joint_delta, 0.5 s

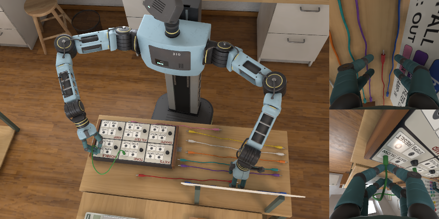R joints 112 64 -122 100 108 -37 -106, 579 -237 94, 48 44 -76, -68 74 0, 1, tips 18 -5 130, 19 13 130, -19 5 130, -19 -6 130. L joints 109 63 -120 81 -76 68 23, 546 397 47, 16 -10 -98, 98 17 14, 43, tips 19 29 131, 19 -30 131, -19 -30 131, -19 31 131. Torso joints 646. Base. Camera 965 296 1383, -45 -19 -87, -26 96 -8

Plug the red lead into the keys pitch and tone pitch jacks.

R491497497496501508497499t501509496i500486494m500489494r500511494 L499497500497501500499486t500490501i500506501m500500500r500500500
